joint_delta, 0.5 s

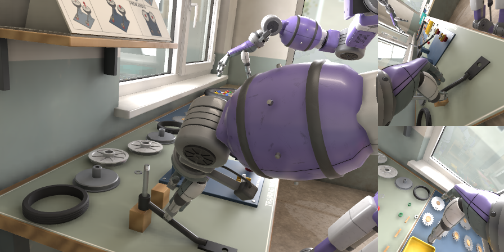R joints 9 67 14 114 58 -64 19, 439 -410 234, 0 0 -100, 100 0 0, 96, tips 15 -12 123, 21 106 124, 4 106 125, -13 107 122. L joints 14 63 -21 99 99 -43 -105, 386 300 59, 42 0 -91, 0 100 0, 27, tips 15 -26 124, 23 -68 126, 6 -67 125, -10 -40 66. Torso joints 473. Base. Camera 231 756 349, 29 -92 -27, -94 -33 10

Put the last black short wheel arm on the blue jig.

L512471488467492496476499t499500500i500500500m500501500r500500500 B500500500
